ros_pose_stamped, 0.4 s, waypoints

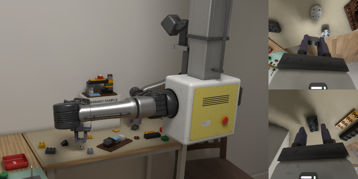R 535 8 48, 0 0 -100, -85 -52 0, 45. L 361 432 75, 0 0 -100, -52 -85 0, 30. Base. Camera -1098 1057 734, 82 -52 -24, -52 -85 5
right_pose: {position: {x: 0.5355, y: 0.0080, z: 0.0483}, orientation: {x: 0.871, y: -0.491, z: -0.001, w: 0.001}}
right_gripper: {position: 0.0450}
left_pose: {position: {x: 0.3607, y: 0.4318, z: 0.0753}, orientation: {x: -0.963, y: 0.271, z: 0.000, w: 0.002}}
left_gripper: {position: 0.0304}
base: {forward: 0.0000, left: 0.0000, turn_left: 0.000}

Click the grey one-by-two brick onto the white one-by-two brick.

right_pose: {position: {x: 0.5358, y: 0.0076, z: 0.0485}, orientation: {x: 0.871, y: -0.491, z: -0.001, w: 0.001}}
left_pose: {position: {x: 0.3877, y: 0.2872, z: 0.0809}, orientation: {x: -0.904, y: 0.427, z: 0.004, w: -0.001}}
left_gripper: {position: 0.0004}
base: {forward: 0.0000, left: 0.0001, turn_left: 0.000}
